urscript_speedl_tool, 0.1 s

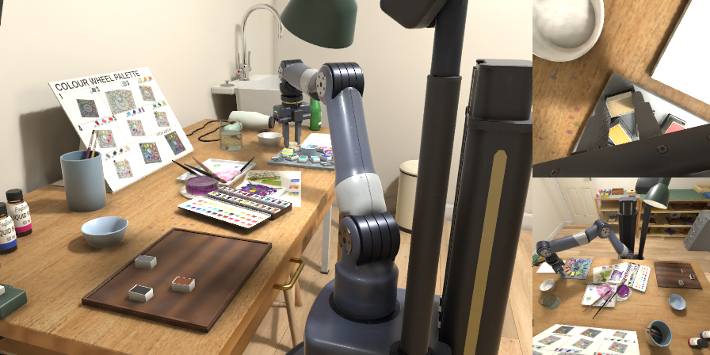R 81 369 1468, 2 100 9, 91 -6 42, 29. Base. Camera 402, 0 32 95, 100 1 0

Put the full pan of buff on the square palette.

speedl(in_tool([0.006, 0.007, 0.017, 0.15, -0.21, 0.00]), a=5)
rq_move(209)
set_base([0.000, 0.000, 0.00])
